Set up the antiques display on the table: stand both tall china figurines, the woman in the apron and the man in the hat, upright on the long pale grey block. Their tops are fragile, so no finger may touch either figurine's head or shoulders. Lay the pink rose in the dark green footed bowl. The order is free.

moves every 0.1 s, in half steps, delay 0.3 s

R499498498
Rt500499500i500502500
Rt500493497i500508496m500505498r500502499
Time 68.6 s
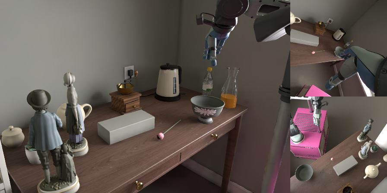C521 R554543446500600500501500600081t513490603i518589604m503590605r489590602l476588586e657519406

Rt499487493i500516491m500512493r500508496l500504497
Rt500483489i500517489m500514491r500512493l499510493
Rt499486489i500515488m500513490r500518488l498515486
R502500499i500510491m500511491r500513490l498513488
Rt499496496r500509493
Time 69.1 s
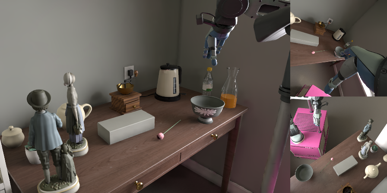C521 R554542446500600499501501600081t512480599i518598600m503597601r489595600l477589585e657519406

Rt500498498r500503497
R499498498t501500500i500499501m500500501r500499500
R488502495497498505500t501507506i500494505m500493506r500494504l502495505
R469510492492492515500t501509508i500493505m500494505
R447520488484484525500t501503503i500493505m500494504r500495504
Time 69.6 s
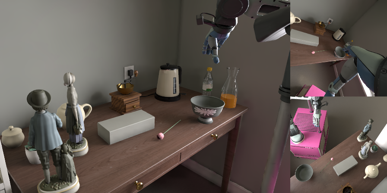C521 R554543446500600499501501600081t511469589i518610590m503611591r489611588l475603573e657519406

R427528483476480535500t500501500i500495503m500495503r500496504
R412534482474478540500i500497502r500496503
R406542482472476543500t500502501
R403550485473476545500t500503502
R397560489473476547500t500503502
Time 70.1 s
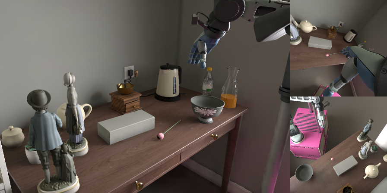C521 R539548443480597484487513598081t513475595i518601597m503602597r489603594l477596579e657519407

R397572493476480548500t500502501i500497502m500498501
R398582499477482546500t500511505i500492504m500496502
R396588497479486545500t500499500i500501500m500501500
R395588494484490546500t500498499i500503498
R408574488487494543500m500502499
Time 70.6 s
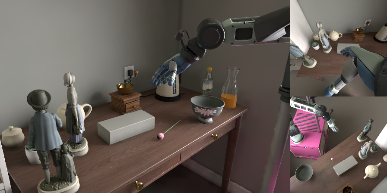C521 R511564439450574456459524588081t513479597i518599598m503600599r489601595l477596579e651519416

R423556484489498536500
R434546479492500531500
R431546475492500531500
R415550471490504538500e401534508
R401556463487508545500
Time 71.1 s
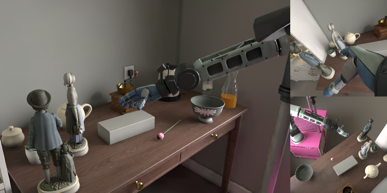C521 R485582437431546444445517582081t513479597i518600597m503600599r489601595l477597579e634523434

R400556461488510547500
R413546462491508542500
R434532472494506531500
R457520481495504520500
R481508491496502509500
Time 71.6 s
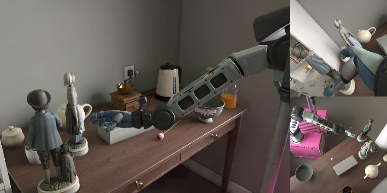C521 R461596428417512445445504584081t513479597i518600597m503600599r489601595l477597579e605533437

hold
hold
hold
hold
hold
R504494499
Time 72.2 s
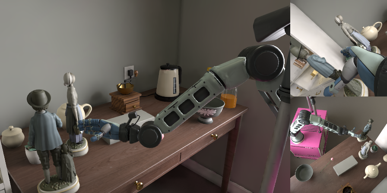C521 R453599425415500447447500585081t513479597i518600597m503600599r489601595l477597579e591542438

hold
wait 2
R487500499t500503502i500495503m500495503r500495504l500495504
R471500500t500508505i500493505m500494504r500494504l500497503
R455500496t500509504i500497501m500498500
R447502489t500499500i500499501m500498502r500497502l499496503
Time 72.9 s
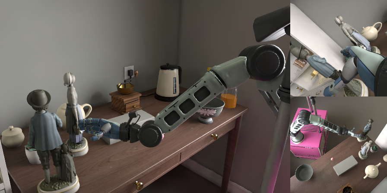C521 R453599425415500447447500585081t513479597i518600597m503600599r489601595l477597579e592542438

R449500481t500499500i500495503m500496503r500495503
R451498474t500499500i500497502m500497503e463526479
R455496473t500503501i500495502m500496502
R459496470t500511503i500494502m500497500
R465498476t501526505i500487504m500493501
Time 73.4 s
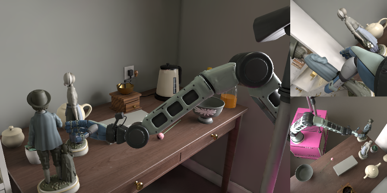C521 R441600423415500447447500585081t512483600i518595601m503595603r489594600l476590584e583549438

R474498482t500504502i500501500m500499501
R489498489t500493499i500504499
hold
hold
hold
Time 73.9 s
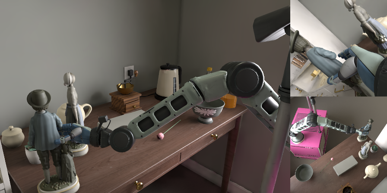C521 R430600417415501447447500585072t513501605i517584606m503588605r489591602l476589585e576555433

Rt500504501i500497501m500495500r500495500l501496502
Rt500505501r500494500
Rt500504501i500497501m500495500r500495500
Rt500507501i500495501m500495500r500495500l500501500
Rt500507500i500493500m500495500r500495500
Rt500506500i500494500m500495500r500495500
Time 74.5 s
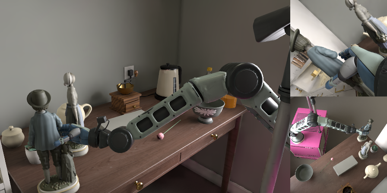C521 R430600417415500447447500585081t513492604i517588605m503587605r490587602l477585587e575555433

Rt500504500i500495500m500495500r500495500l500499501
Rt500506500i500494500m500495500r500495500
Ri500494500m500495500r500495500l500497502
Rt500505500i500495500m500495500r500495500l500496502
Rt500505500i500494500m500495500r500495500l500496502
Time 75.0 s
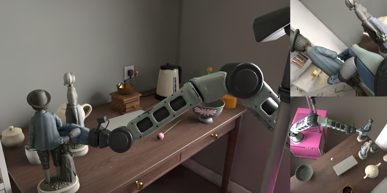C521 R430600417415500447447500585066t513500604i517579605m503579605r490579602l477586587e575555433

Rt500505500i500495500m500495500r500495500
Rt500504500i500495500m500495500r500495500l500497501
Rt500504500i500495500m500495500r500495500l500496502
Rt500499500i500495500m500495500r500495500
Ri500495500m500495500r500495500l500492501
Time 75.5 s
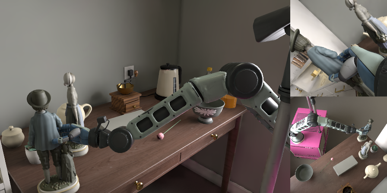C521 R430600417415500447447500585050t513508604i517570605m503571605r490571602l477581589e575555433

Ri500495500m500495500r500495500
Ri500501500m500495500r500495500l500494500
R501498498m500495500r500495500l500495500
Rt501516499i500492499m500497499l500490500
Rt502532494i500483497m500493498r500496499
